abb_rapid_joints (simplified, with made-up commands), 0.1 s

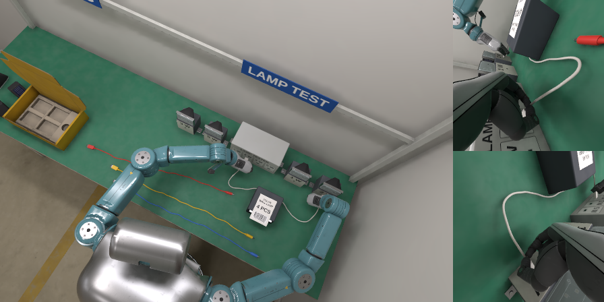R joints 90 50 -43 61 72 -89 -102, 687 -475 33, 43 -43 -79, -1 88 -48, 0, tips 19 37 107, 19 53 108, 7 45 62. L joints 106 3 -83 65 81 -50 -37, 680 -105 32, 44 0 -90, 0 100 0, 0, tips 19 -39 105, 19 -50 107, 7 -45 63. Torso joints 88. Base. Camera 238 -148 1289, 34 11 -93, 45 -89 6
T_ROB_R: MoveAbsJ [89.9,49.8,-42.8,61.1,72.4,-88.5,-101.8], v10, fine, tool0;
T_ROB_R: g_MoveTo 0.0;
T_ROB_R: Set_thumb [19.5,36.9,106.7];
T_ROB_R: Set_index [19.3,53.2,108.4];
T_ROB_R: Set_middle [6.7,45.3,62.4];
T_ROB_L: MoveAbsJ [105.9,3.3,-83.0,65.0,81.2,-49.7,-37.0], v10, fine, tool0;
T_ROB_L: g_MoveTo 0.0;
T_ROB_L: Set_thumb [19.4,-38.5,104.7];
T_ROB_L: Set_index [19.4,-50.4,106.8];
T_ROB_L: Set_middle [6.6,-44.9,62.7];
Set_torso [88.0];
Set_base [0.0,0.0,0.0];

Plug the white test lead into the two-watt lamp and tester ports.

T_ROB_R: MoveAbsJ [89.1,50.9,-42.3,62.7,72.8,-88.1,-101.3], v80, fine, tool0;
T_ROB_R: Set_thumb [19.5,47.9,100.7];
T_ROB_R: Set_index [21.3,42.2,101.4];
T_ROB_R: Set_middle [6.7,45.3,62.0];
T_ROB_L: MoveAbsJ [106.1,3.7,-83.1,66.2,80.4,-49.9,-35.6], v50, fine, tool0;
T_ROB_L: Set_thumb [19.4,-47.5,100.7];
T_ROB_L: Set_index [21.4,-42.4,101.8];
T_ROB_L: Set_middle [6.6,-44.9,62.8];
Set_base [0.2,0.0,0.0];
